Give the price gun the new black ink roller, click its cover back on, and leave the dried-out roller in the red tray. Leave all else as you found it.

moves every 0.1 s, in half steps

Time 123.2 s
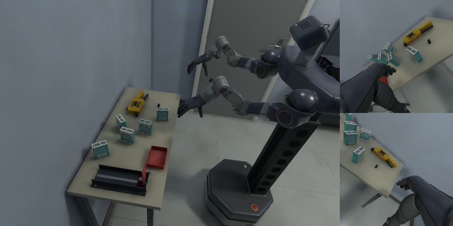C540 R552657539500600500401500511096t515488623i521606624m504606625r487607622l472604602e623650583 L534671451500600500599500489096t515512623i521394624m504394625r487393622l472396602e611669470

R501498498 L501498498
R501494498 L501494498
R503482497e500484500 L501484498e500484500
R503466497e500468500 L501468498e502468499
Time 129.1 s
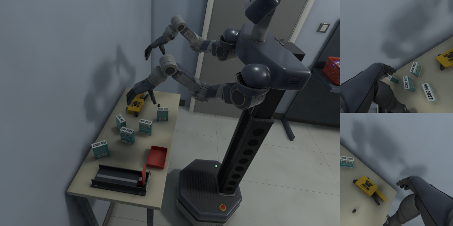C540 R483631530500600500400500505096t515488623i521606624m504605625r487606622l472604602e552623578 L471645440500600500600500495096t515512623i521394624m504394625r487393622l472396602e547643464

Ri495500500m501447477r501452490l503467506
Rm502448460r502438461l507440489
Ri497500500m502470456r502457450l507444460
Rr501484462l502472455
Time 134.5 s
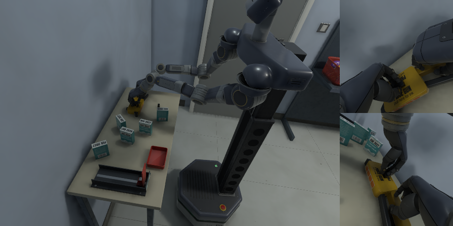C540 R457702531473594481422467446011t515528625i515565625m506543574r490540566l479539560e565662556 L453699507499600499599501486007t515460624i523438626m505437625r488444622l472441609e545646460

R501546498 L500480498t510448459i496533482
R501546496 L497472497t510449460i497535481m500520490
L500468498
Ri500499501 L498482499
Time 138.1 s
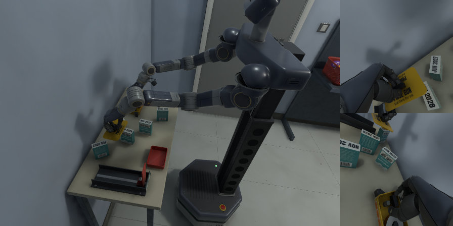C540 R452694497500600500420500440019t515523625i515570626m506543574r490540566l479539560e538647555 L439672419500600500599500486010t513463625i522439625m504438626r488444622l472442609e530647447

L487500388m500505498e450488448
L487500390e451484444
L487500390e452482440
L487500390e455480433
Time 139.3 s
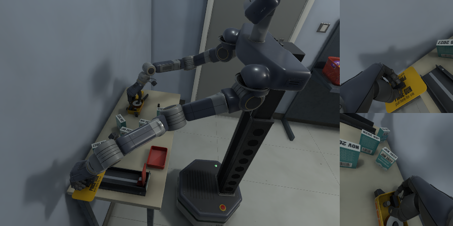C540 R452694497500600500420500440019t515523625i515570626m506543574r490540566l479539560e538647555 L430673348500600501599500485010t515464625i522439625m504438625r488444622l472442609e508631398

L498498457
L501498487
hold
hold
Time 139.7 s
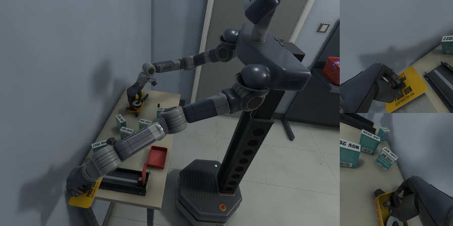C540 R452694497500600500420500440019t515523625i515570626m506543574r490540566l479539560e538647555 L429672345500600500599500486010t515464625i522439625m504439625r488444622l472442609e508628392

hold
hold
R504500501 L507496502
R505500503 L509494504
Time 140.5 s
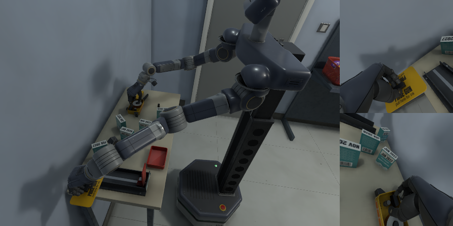C540 R453694498500600500420500440019t515523625i515570626m506543574r490540566l479539560e539647556 L430672345500600500599500486010t515463625i522439625m504439625r488444622l472442609e508629393

Rt500502500i500498500
R500512500t500506500i500494500 L502498501500500498500
R498534499t500506500i500494500
R497544497t500506500i500493500 L502498501500500500500
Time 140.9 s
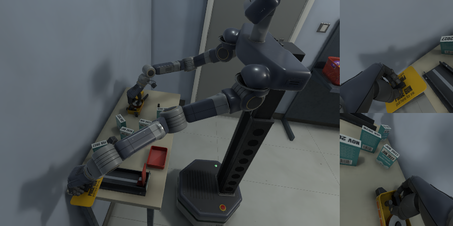C540 R452699497500600500420500440011t515529625i515565626m506543574r490540566l479539560e539649554 L430672345501600500599499486010t515463625i522439625m504439625r488444622l472442609e508629393

R500540498t500505500i500493500
R502524501t500505500i501493500
Rt500506500i501493500
R502500501t500501499i501493499
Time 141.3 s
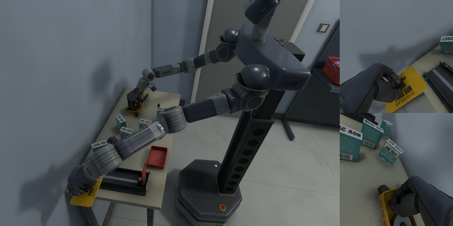C540 R452703497500600500420500440003t515533625i516559627m506543574r490540566l479539560e539651553 L430672345501600500599499486010t515463625i522439625m504439625r488444622l472442609e508629393

Rt500505498l500500499
Rt501509497i501492497m500500497r500500497l501500497
Rt501510497
Rt501511497i501492497m500500497r500500497
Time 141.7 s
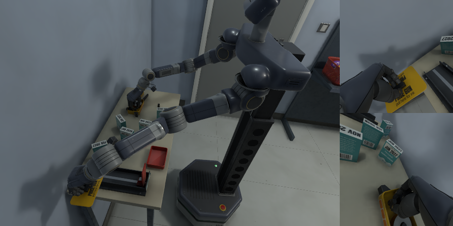C540 R452704497500600500420500440003t515533624i516557626m506544572r490540563l479539558e539651553 L430672345501600500599499486010t515463625i522439625m504439625r488444622l472442609e508629393

R502484500t501510498m500500497r500500497l501500497
R502464500t501509498m500500497
R502436501500496500500m500500497r500500497
R502412501500490500500m500500497r500501498l500501498e478458518
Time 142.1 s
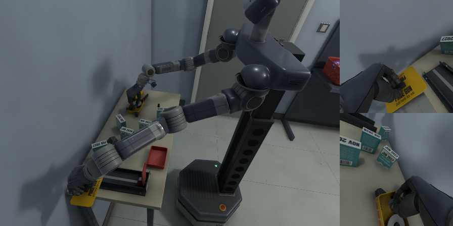C540 R452694497500600500421500438002t515534625i516557626m506544568r490540560l479539555e538649554 L430672345501600500599499486010t515463625i522439625m504439625r488444622l472442609e508629393

R505396495500484500500e471450517
R509394485500482500500m500500497r500501498e469450510
R521412458500480498500r500501499l500501499e468460497
R534440428500480498500e469474485
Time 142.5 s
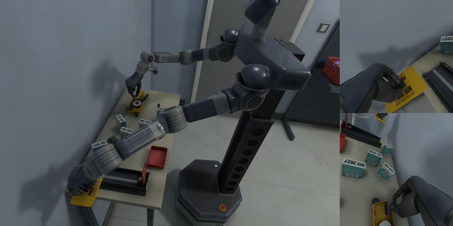C540 R455673490500600500431500428002t515534625i516557626m506544565r490541558l479541553e533638557 L430672345501600500599499486010t515463625i522439625m504439625r488444622l472442609e508629393

R543468407500480500500e471488474
R545488400500482500500m500501499r500501499e471496468
R547498400500484500500e472502462
R547498400498484500500e471500458
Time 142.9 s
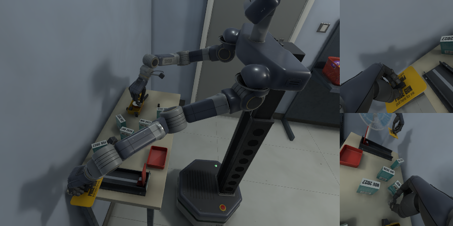C540 R464671469500600500441500419003t515534625i516557626m506545564r490542558l479541553e527637550 L430672345501600500599499486010t515463625i522439625m504439625r488444622l472442609e508629393

R547498400498484500500e470498452
R545498400500484500500e468496446
R545500398500484500500e467494442
R547500398498484500500e470494437
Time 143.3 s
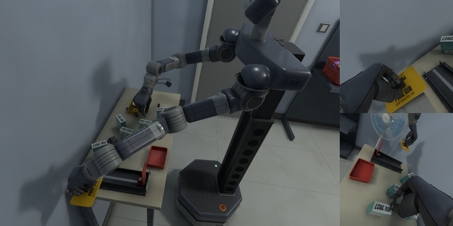C540 R474671446500600500451500413003t515534625i516557626m506545564r490542557l479541553e520636539 L430672345501600500599499486010t515463625i522439625m504439625r488444622l472442609e508629393

R547498400498482500500e473494432
R547498400500482500500e474492428
R547500400500484500500e477490425
R548500402498484500500e483490422
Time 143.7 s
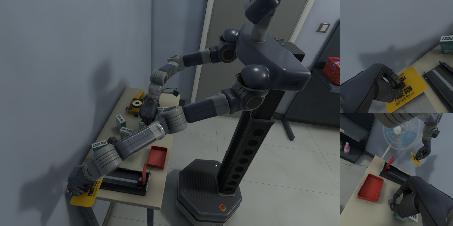C540 R484671423500600501463501407003t515534625i516557626m506545564r490542557l479541553e514634523 L430672345501600500599499486010t515463625i522439625m504439625r488444622l472442609e508629393

R545514407498482500500e492498424
R543536413498480500500e500508426
R533564434498480500500e508520440
R521588460498480500500
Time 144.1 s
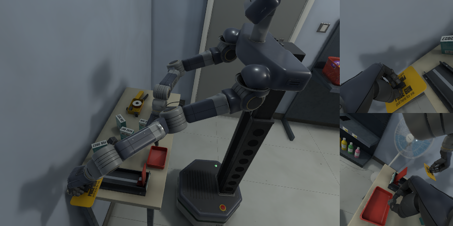C540 R491681406500600500477500403003t515534625i516557626m506545564r490542557l479541553e514635508 L430672345501600500599499486010t515463625i522439625m504439625r488444622l472442609e508629393

R510582483498484500500 L503496503
R503556497498490500500
R501528504
hold
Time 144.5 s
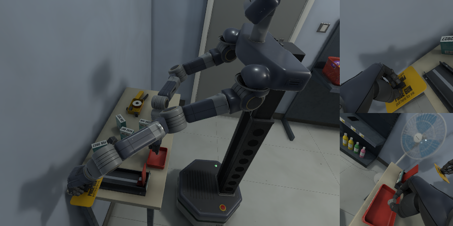C540 R492693405501600500484500401003t515534625i516557626m506545564r490542557l479541553e517641505 L430672345501600500599499486010t515463625i522439625m504439625r488444622l472442609e508629393

hold
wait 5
R503498503
hold
hold
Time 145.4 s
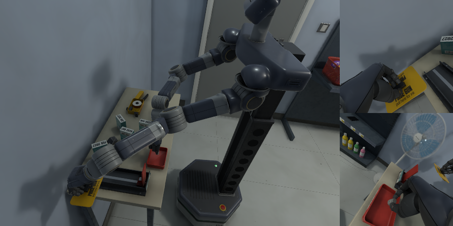C540 R492692405500600500484500401003t515534625i516557626m506545564r490542557l479541553e517641506 L430672345501600500599499486010t515463625i522439625m504439625r488444622l472442609e508629393

R500502502
R500524502
R502546501
R505548503
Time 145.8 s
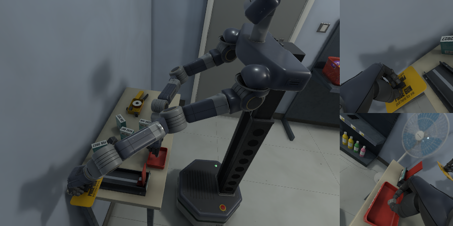C540 R492699405501600500484500401003t515534625i516557626m506545564r490542557l479541553e518643505 L430672345501600500599499486010t515463625i522439625m504439625r488444622l472442609e508629393

R503534503
R503518503
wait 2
R502498501
Rt501507498i501493498
R502500501t500502499i500498499
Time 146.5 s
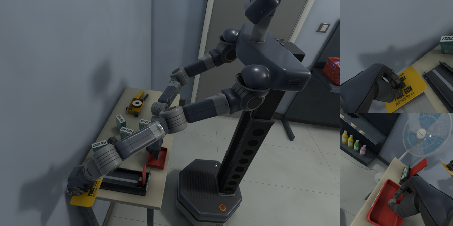C540 R492703405500600500484500401003t515534625i516558626m506545564r490542557l479541553e520646504 L430672345501600500599499486010t515463625i522439625m504439625r488444622l472442609e508629393

Rt500499500i500501500
R502502501t500498500i500502500
Rt500497500i500503500
Rt500496500i499504500
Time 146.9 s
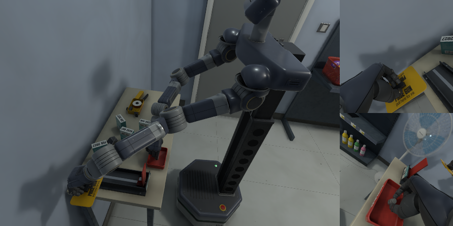C540 R492703405500600500484500401006t515531625i516559626m506545564r490542557l479541553e520646504 L430672345501600500599499486010t515463625i522439625m504439625r488444622l472442609e508629393

R503492503t500490500i499512500m500500502r500500503l500498502
R503476503t500493500i499510500m500497505r500499504l500499504e490484502
R502454501i500506499m500499504l500499503
R502424501500506500500
